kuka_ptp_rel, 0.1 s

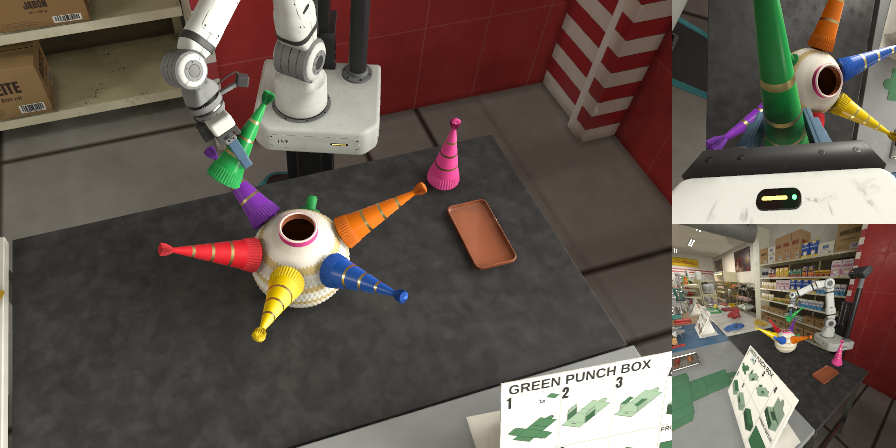R joints 24 6 111 28 68 -161, 480 -82 303, 14 42 -90, 80 49 35, 53. Torso joints 458. Base. Camera 1399 169 1290, -61 -3 -79, -7 100 1

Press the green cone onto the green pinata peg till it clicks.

PTP_REL {A1 -2.91, A2 -1.64, A3 1.83, A4 -2.15, A5 -1.11, A6 0.05}
GRIP(42.8)
